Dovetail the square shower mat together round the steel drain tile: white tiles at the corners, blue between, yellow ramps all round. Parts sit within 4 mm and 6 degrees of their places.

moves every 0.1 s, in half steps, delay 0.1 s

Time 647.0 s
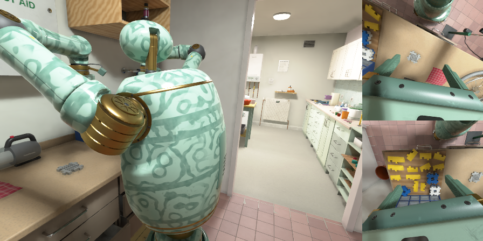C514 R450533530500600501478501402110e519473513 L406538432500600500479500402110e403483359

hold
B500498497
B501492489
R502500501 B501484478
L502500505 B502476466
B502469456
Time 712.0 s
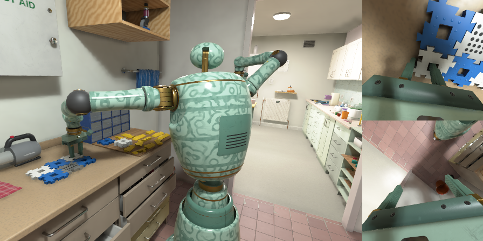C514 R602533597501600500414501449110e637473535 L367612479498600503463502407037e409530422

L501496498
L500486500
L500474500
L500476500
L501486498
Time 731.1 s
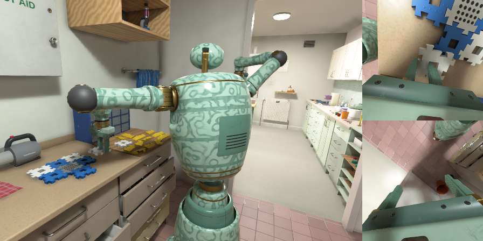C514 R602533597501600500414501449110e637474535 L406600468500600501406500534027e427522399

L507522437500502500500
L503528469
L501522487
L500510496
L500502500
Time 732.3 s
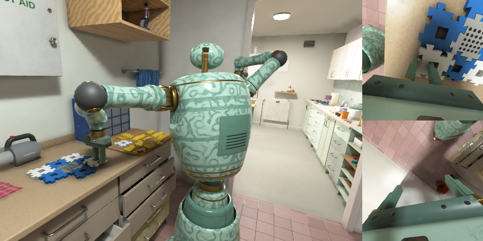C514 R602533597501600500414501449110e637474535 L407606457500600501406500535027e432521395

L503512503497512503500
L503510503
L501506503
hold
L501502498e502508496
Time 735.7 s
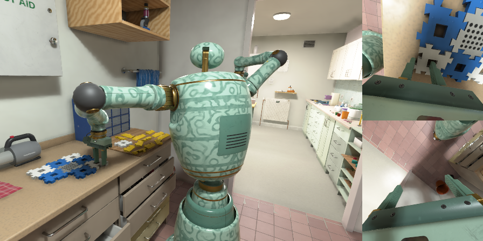C514 R602533597501600500414501449110e637473535 L407607457499600499409499540037e431521396

hold
hold
L479498508500500500532
L455498517
L432498524e469520525
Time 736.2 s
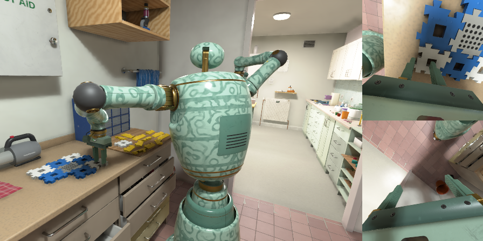C514 R602533597501600500414501449110e637473535 L404606458499600499409499540063e428522398

L419500527502500501500e463520533
L427500526e465514532
L445502519502500501500
L472508509499500497500
L490514502498500495500
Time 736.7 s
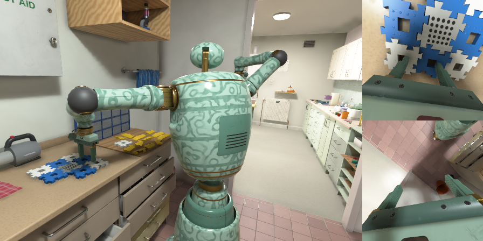C514 R602533597501600500414501449110e637473535 L387607464499600500409500540069e420525405

L500518500498500495500
L501518498497500497500
L500516500502500505500
L503518499504500511500
L503518499504500506500
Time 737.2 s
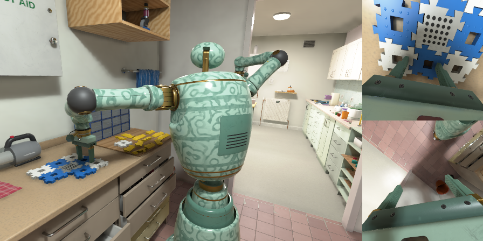C514 R602533597500600500414501449110e637473535 L386609465499600500409499540069e420525406

hold
hold
L505492504501500503500
L509468515501500503469
L521456540501496503500
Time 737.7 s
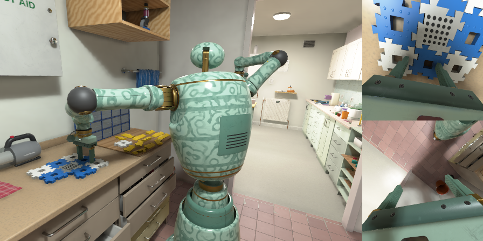C514 R602533597501600500414501449110e637473535 L387608465499600500409499541069e420525406

L537462563500494500500
L545476580500494500500
L548488586500492500500
L549496589500492500500
L551498590501494498500
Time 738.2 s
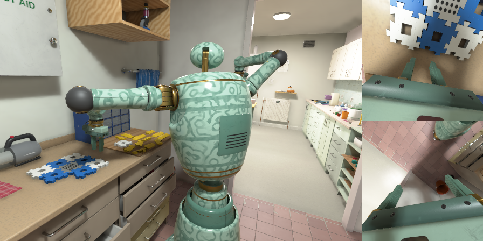C514 R602533597501600500414501449110e637473535 L398601484498600500406498535038e411527417

L551500590501492498500
L550500591500492500500
L549500589500492500500
L549500589501492498500e474512594
L547500585501494498500
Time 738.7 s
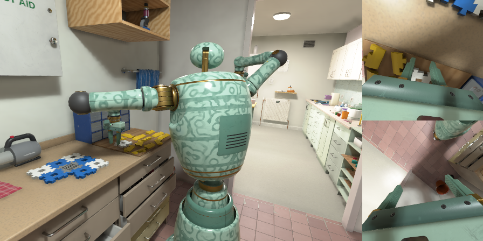C514 R602533597501600500414501449110e637473535 L412601509499600500404499528038e402533441

L544502577500496500500
L533508557500496500500
L521512536
L509510515
L503508503
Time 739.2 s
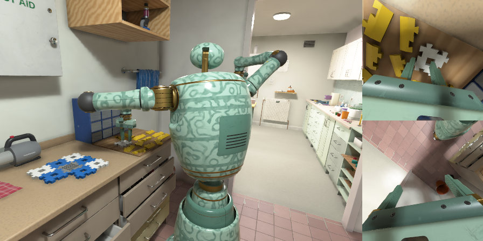C514 R602533597501600500414501449110e637473535 L421603525499600499403500525038e401535456

hold
L499502497
hold
hold
hold
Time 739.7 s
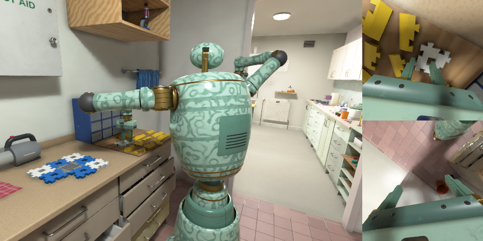C514 R602533597501600500414501449110e637473535 L421604525500600500403500525038e401535456

L499504497501512498500
L498510495501520498500
L497512497500516500500
L499514497500506500500
L500514500
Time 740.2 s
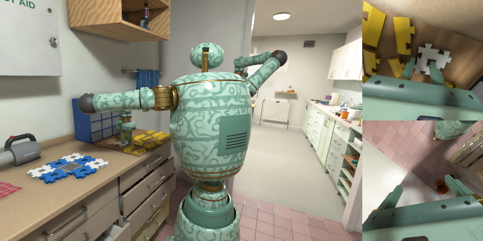C514 R602533597501600500414501449110e637473535 L420607524500600500406500535038e401537455

L500514500
L500512500
L501510498
hold
hold
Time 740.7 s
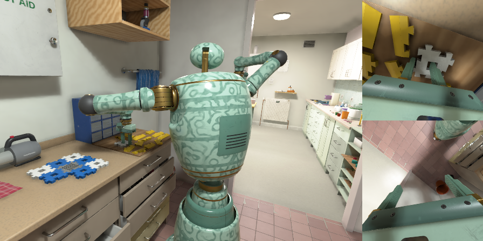C514 R602533597501600500414501449110e637473535 L420610524500600500406501535038e401538456

L500498500500500500476
hold
hold
hold
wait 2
L501480498
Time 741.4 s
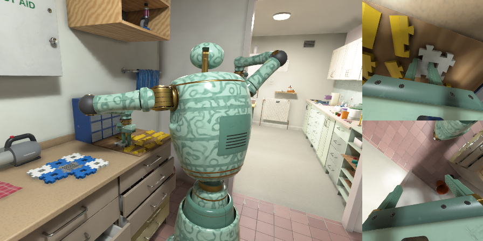C514 R602533597501600500414501449110e637473535 L420610524501600500406501535026e401538456

L497462492500502500500
L489456462500510500500
L480462434500518500500
L476476418501528498500
L474488418498534499500
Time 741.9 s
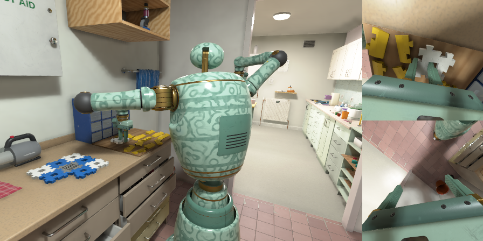C514 R602533597501600500414501449110e637473535 L416600512501600501412500547026e402533441

L476496418498536499500
L477498421500536500500
L475498420500538500500
L475498420500538500500
L474500422500536500500
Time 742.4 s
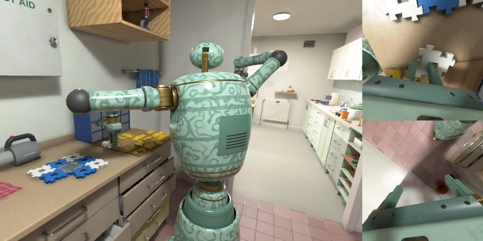C514 R602533597501600500414501449110e637473535 L409600491501600500433500574026e410528420

L477500421500536500500
L477500421500536500500
L474498422500538500500e547488440
L474498422499538502500
L476500423499536502500
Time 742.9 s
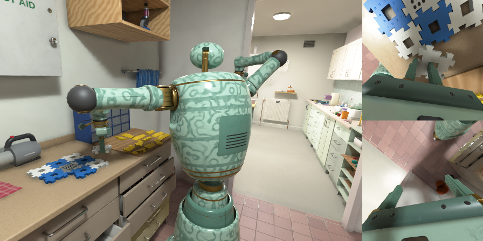C514 R602533597501600500414501449110e637473535 L402600470501600500462500592026e422524403

L475500420500536500500
L475500420500538500500
L474498422502538501500e551502460
L476498423502538501500e549508465
L476500423500538500500e545508470
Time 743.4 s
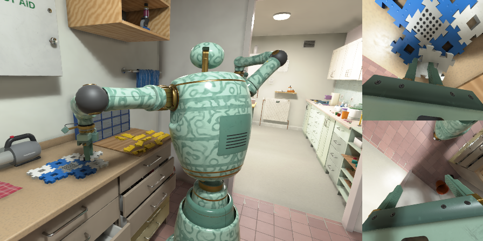C514 R602533597501600500414501449110e637473535 L395600448500600500495500600026e436523391

L474500422500538500500
L475500420500538500500
L475504420500536500500
L473510419499532502500e532520484
L474514422499526502500
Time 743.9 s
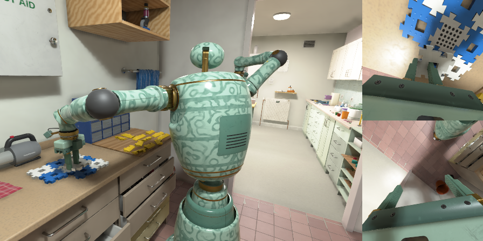C514 R602533597501600500414501449110e637473535 L388601426501600500528500596026e445526386

L482522443500516500500
L489526466500508500500
L495520487
L499510497
L502504501
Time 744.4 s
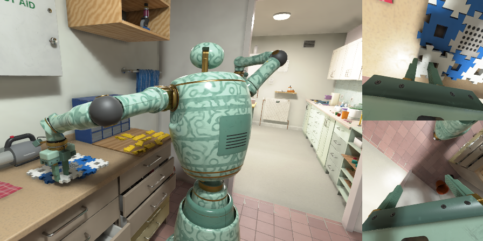C514 R602533597501600500414501449110e637473535 L386606418501600500536500593026e447529386

hold
L500500500
hold
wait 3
L497502497501506503500
L494506495500512504500
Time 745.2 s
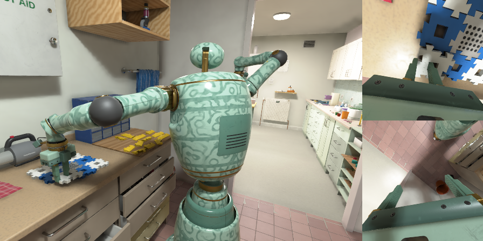C514 R602533597501600500414501449110e637473535 L385607418500600500537500593026e447530385

L495506496498510504500
L499504497
L500502500
L500502500
L500504500
